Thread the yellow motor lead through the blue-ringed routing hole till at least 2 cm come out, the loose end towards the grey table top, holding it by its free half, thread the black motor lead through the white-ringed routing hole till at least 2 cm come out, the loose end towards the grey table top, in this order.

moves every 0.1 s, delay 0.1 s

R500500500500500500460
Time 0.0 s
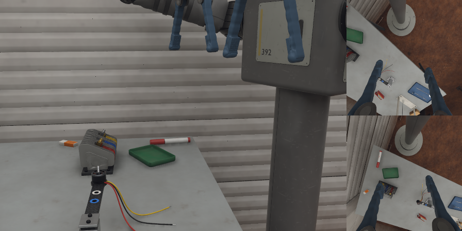C514 R513514467500600500564500423124e467467534 L539514402500600500565500424124e600468347

R498503497500501500460
R496508491500501500460
R492517482500503500500
R488526472500504500460
R484534463500506500460
R481540456500507500460
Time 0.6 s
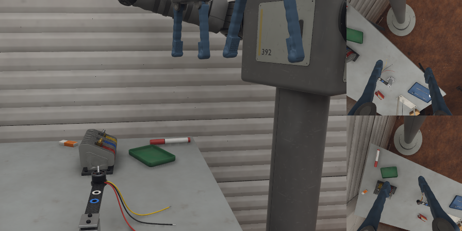C514 R510519461501600500562500421084e466471529 L539514402500600500565500424124e599468347

R479544452499508501460
R478546450499508501460
R478547450499509501469
R478547450499509501500e504530465
R478547450499509501500e505531465
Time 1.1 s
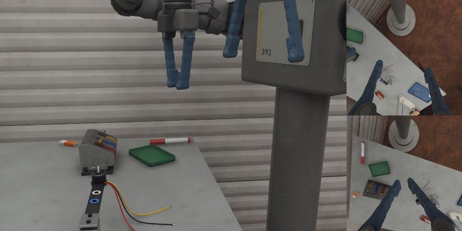C514 R502537442501600501553500415013e466480515 L539514402500600500565500424124e599468347

R478547449499508501500
R478548449499508501500
R478547449499508501500
R479548451499508501500
R479549452498508501500
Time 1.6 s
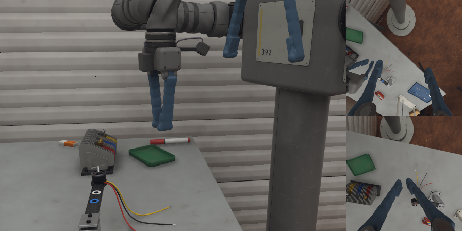C514 R493556421500600501542501409013e471492499 L539514402500600500565500424124e599468347

R481551457498507501500
R484554463498506500500e518536471
R487553471499504501500e517536477
R491550478499503501500
R494543485499502501500
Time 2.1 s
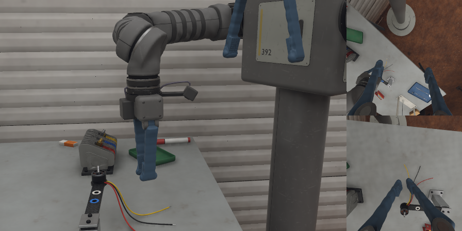C514 R486575407501600501535501406013e477502489 L539514402500600500565500424124e599468347

R496535491
R498523495
R499513498
hold
hold
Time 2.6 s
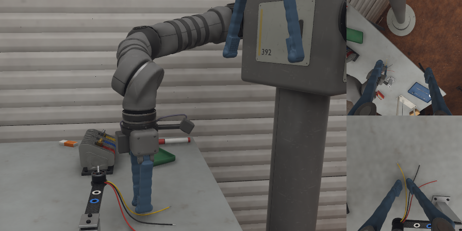C514 R485588403500600500533500406013e481510485 L539514402500600500565500424124e600468347

hold
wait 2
R499502501
R499503501
R499505501
R499506500
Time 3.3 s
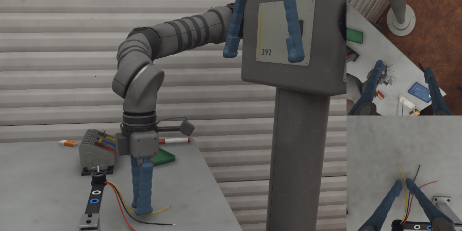C514 R484589403500600500533500406013e480511485 L539514402500600500565500424124e600468347

R500507500
R500508500
R500508500
R500508500
R500500500
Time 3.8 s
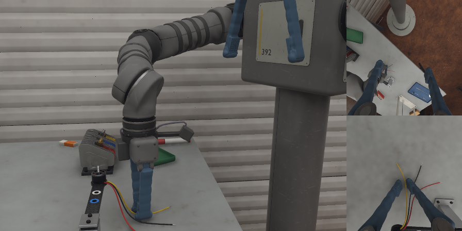C514 R484592403500600500533500406013e481512485 L539514402500600500565500424124e600468347

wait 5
R500501500
R500502500
hold
hold
R500502500500501500494
R500502500500501500494
R500502500500500500494
R500502500500500500500
hold
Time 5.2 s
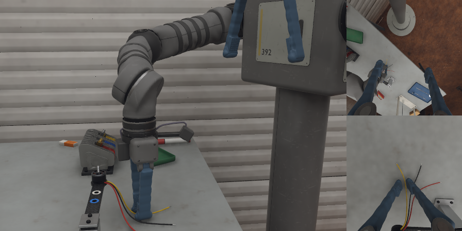C514 R484592403500600500532500405013e481512485 L539514402500600500565500424124e600468347

R500501500500500500495
R501497500500501500500
R501490500500502500500
R502478499500506500500
R502465498500510500500
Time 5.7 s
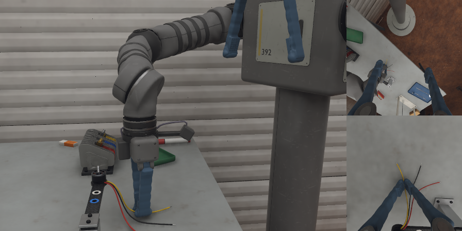C514 R485589403500600500530500405000e480511485 L539514402500600500565500424124e600468347

R501457496500517499500
R500455491500526498500
R498457487500535497500
R497461483500541496500e507487487
R495466483500544496500e508491487
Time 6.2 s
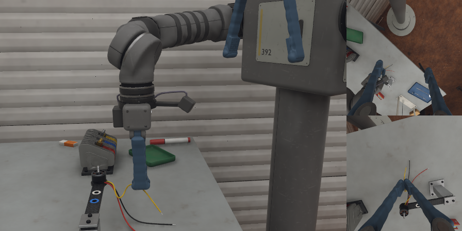C514 R484572399502600499493499400000e480503483 L539514402500600500565500424124e599468347

R493470484500545497500e508493488
R491475487500545499500
R489480490500545500500
R488484493500546500500
R487486495500546501500
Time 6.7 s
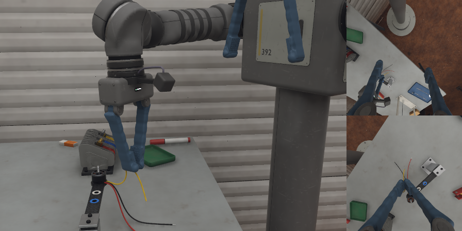C514 R481563394504600497440500420000e483500480 L539514402500600500565500424124e599468347

R487487495500546501500
R487487496501546501500
R488488496501545499500e506499493
R489490497502545497500e507501492
R491494498503545494500
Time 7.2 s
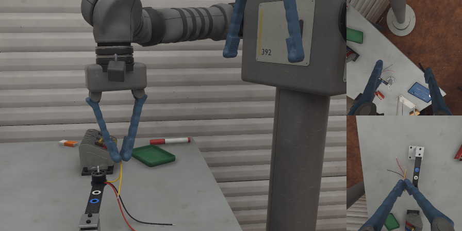C514 R476557393502600497404501472000e484499478 L539514402500600500565500424124e600468347

R494497499503544490500
R496500500503541488500
R497501500503537487500
R498502500503531489500
R499501500502524491500
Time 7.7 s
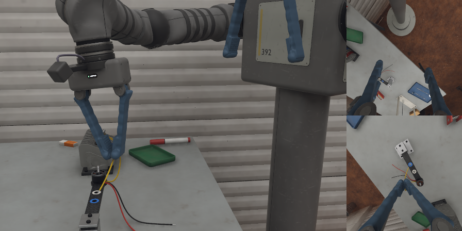C514 R474556392516599496407517534000e487500474 L539514402500600500565500424124e599468347

R499501500501516494500
hold
hold
R500500500500501500500
hold
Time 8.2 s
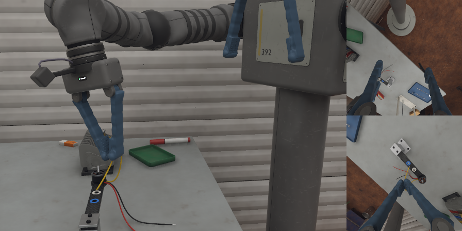C514 R473557392521598495414521547000e487501474 L539514402500600500565500424124e600468347

hold
R501502498
R502503496
R503505494
R503505493
hold
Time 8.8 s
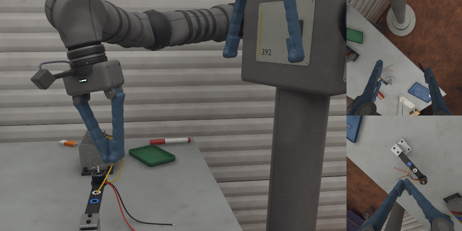C514 R474558391521598495414521547000e489501473 L539514402500600500565500424124e600468347

hold
hold
hold
R497503499
R495505498
R494506498
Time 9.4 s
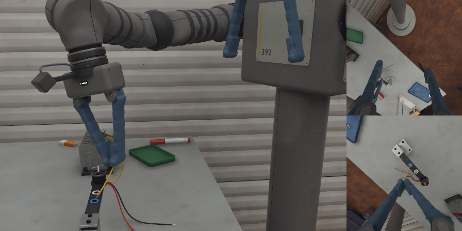C514 R474559390521598495414521547000e490501471 L539514402500600500565500424124e600468347

R494506497500501500500
R494506497500503501500
R494507496501506502500
R495509495502512505500
R495510493502518508500
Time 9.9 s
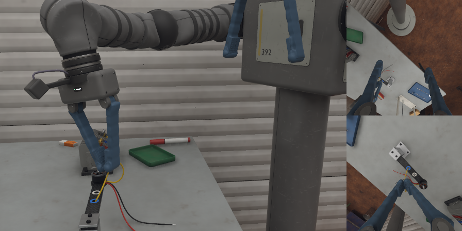C514 R471561389520598494416520550000e493501469 L539514402500600500565500424124e599468347

R495512492503524510500
R494512492503527511500e502504499
R494513491503528511500e506500495
R494512491503528511500
R495511493503525509500
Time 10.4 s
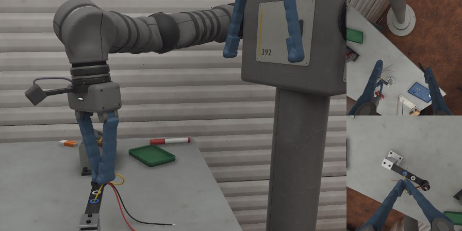C514 R469566386504600495436506576000e494502467 L539514402500600500565500424124e600468347

R496508495502520507500
R497505497501513505500
hold
hold
hold
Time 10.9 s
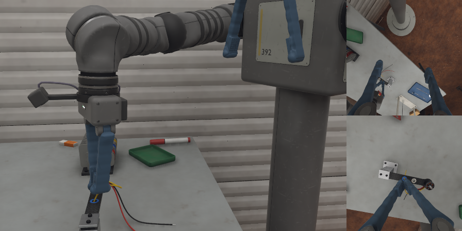C514 R468569384495600497454500589000e497502465 L539514402500600500565500424124e599468347

hold
R500500500500500500514
hold
hold
hold
hold
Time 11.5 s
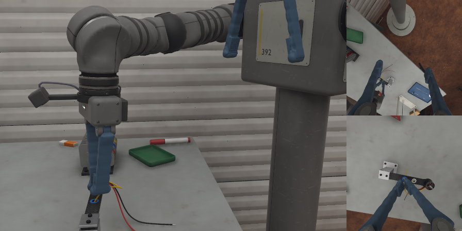C514 R468569384495600497455500589014e497502465 L539514402500600500565500424124e600468347

hold
R500499499
R501493500
R501486500500498500500
R503481502500493500500
R504480503501487499500
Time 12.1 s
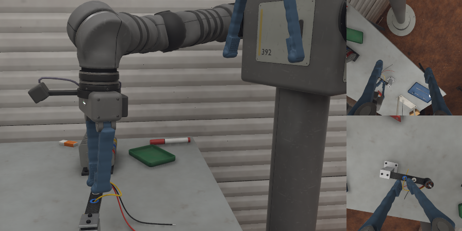C514 R468566384495600497453500588014e496501466 L539514402500600500565500424124e600468347

R507485504501477499500
R509490505502468499500
R512495507502460499500
R512497508502456499500
R513498509502453499500
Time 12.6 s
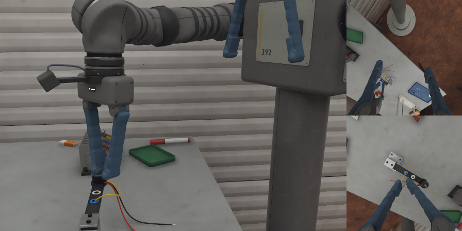C514 R472561386497600498420499559014e492498469 L539514402500600500565500424124e600468347

R513498508502452498500
R514499508503451498500
R514499508503451498500
R514501509502452499500
R515503510501452499500
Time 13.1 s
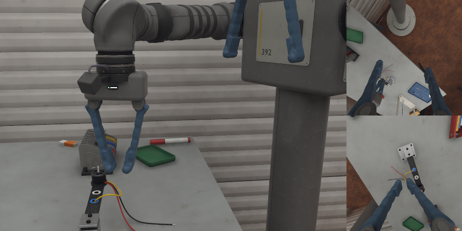C514 R477561389499600499400499502014e489496472 L539514402500600500565500424124e600468347

R517506511501451499500
R518508512501451499500e489502512
R518509512500451500500
R517512511500452500500
R513522510500452500500
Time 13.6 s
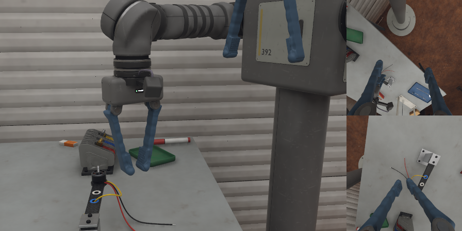C514 R484563393499600500421499438014e485496476 L539514402500600500565500424124e600468347

R508534507501453499500
R502544506501458499500
R498547504500465499500
R495545503500475500500
R494540502500485500500
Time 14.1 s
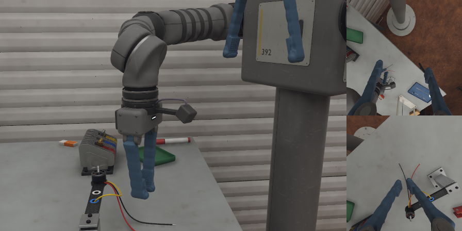C514 R485580396500600500473500404014e484502479 L539514402500600500565500424124e600468347

R495533501
R496527501
R497521501
R498515501e502513501
R499509500
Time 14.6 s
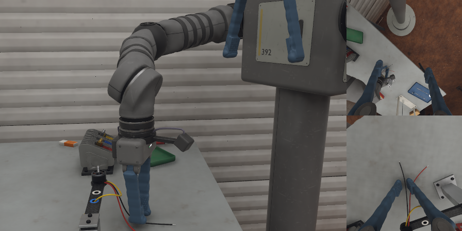C514 R484590397500600501479501402014e485508478 L539514402500600500565500424124e600468347

hold
R499502500
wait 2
R499502500500500500493
R499502500500500500493
R499502500500500500493
hold
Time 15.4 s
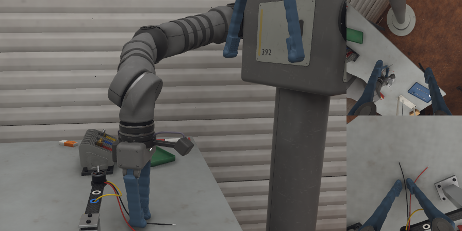C514 R484592396500600500479500402013e485510478 L539514402500600500565500424124e600468347

R500501500500500500495
hold
hold
hold
hold
hold
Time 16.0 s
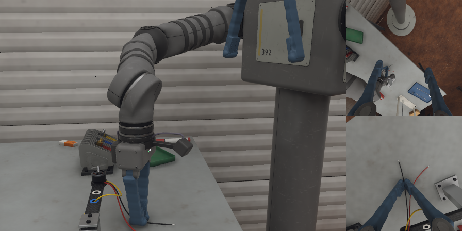C514 R484592396500600500479500402000e485510478 L539514402500600500565500424124e600468347

R501496500500501500500
R501489500500503500500
R502477499500505500500
R502464499500508499500
R501453499499512497500
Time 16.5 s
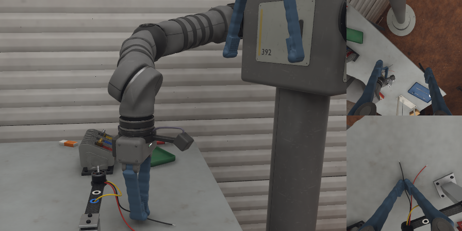C514 R484586396500600500474500403000e484507479 L539514402500600500565500424124e600468347

R500447501498516494500
R497445502495521490500
R493447502492526487500
R488454503489531485500
R483462504487535483500e475513543
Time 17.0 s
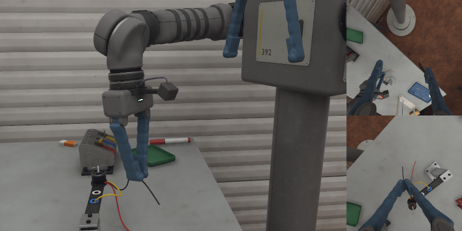C514 R483567397510599492450498413000e479500484 L539514402500600500565500424124e600468347

R480470504485538483500
R478476504484540484500
R479481503486542488500
R483486502490544491500
R488491501494545495500
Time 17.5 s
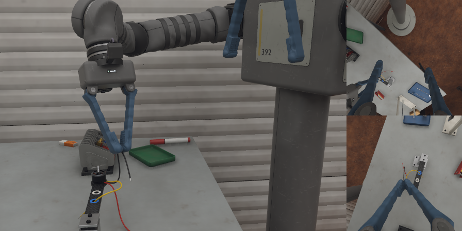C514 R475556398517592464412498453000e471507502 L539514402500600500565500424124e600468347

R492496500498546497500
R495499500501547499500e501507501
R496500499503547499500e504502491
R498501500507546499500e507494478
R499501500513543496500e510481465
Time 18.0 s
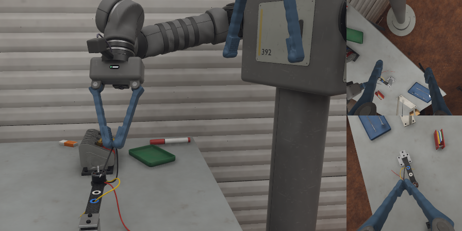C514 R472554398493592460402501522000e470511506 L539514402500600500565500424124e599468347

R501502500518538493500e514467456
R502503500522531490500e518462451
R503502501521524489500
R504501501518517490500
R503500501512511493500
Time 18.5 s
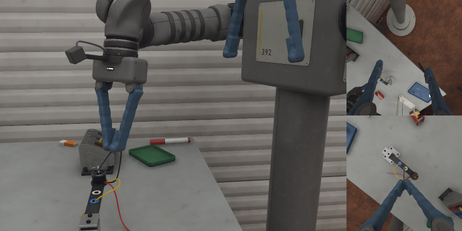C514 R473556399493599490420501561000e477499488 L539514402500600500565500424124e599468347

R502500500507506496500
hold
hold
hold
hold
R500503500503499497500
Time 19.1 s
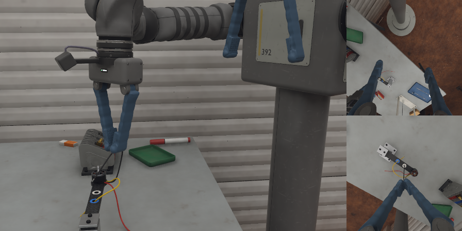C514 R473556399497600496424500565000e479497484 L539514402500600500565500424124e600468347

R500506501507499495500
R500509501509500492500
R500509501510500492500
R500507501507500494500
hold
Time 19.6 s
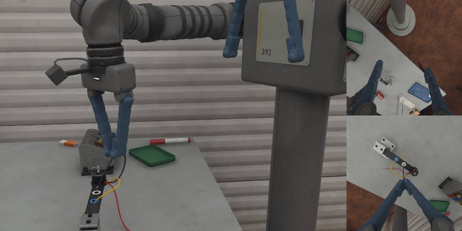C514 R473559399506600507423500564000e485496476 L539514402500600500565500424124e599468347

hold
R500500500
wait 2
R499502499
R497504498
R496506498
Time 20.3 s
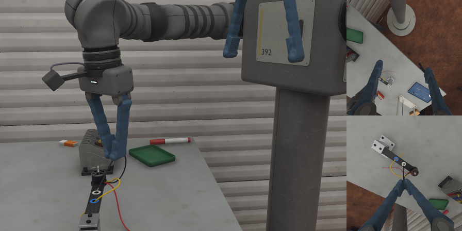C514 R473559399507599508423500564000e486496475 L539514402500600500565500424124e600468347

R496506497
R496506497500502501500
R496506496499504502500
R496507495499510503500
R495507494498515505500
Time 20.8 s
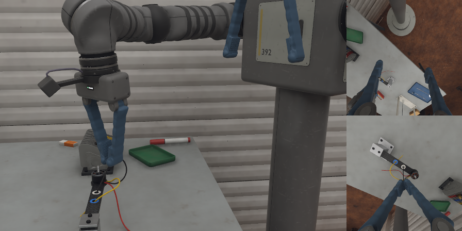C514 R471562397506600507426499567000e487497474 L539514402500600500565500424124e600468347

R495507493497521506500
R495507492496525508500
R495508492495527508500
R495508491495527509500
R495508491495527508500
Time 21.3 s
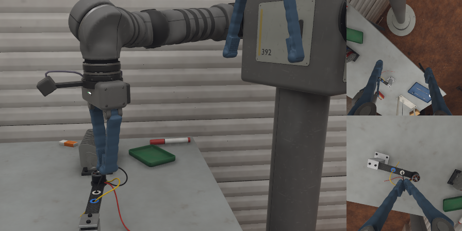C514 R469565394497600502453497588000e486501475 L539514402500600500565500424124e600468347

R495508491496527508500
R495508491496527508500
R495507492496526508500e505500495
R496506493496523507500e504496495
R496505495497518506500
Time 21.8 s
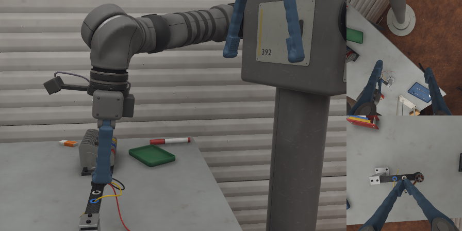C514 R467568391486599500488499599000e488502474 L539514402500600500565500424124e600468347

R497503497498512504500
hold
hold
hold
hold
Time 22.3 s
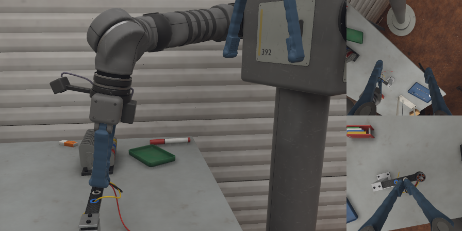C514 R467569390483598499498500600000e488502473 L539514402500600500565500424124e600468347

R500500500500500500524
hold
hold
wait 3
R501499500
R502494500
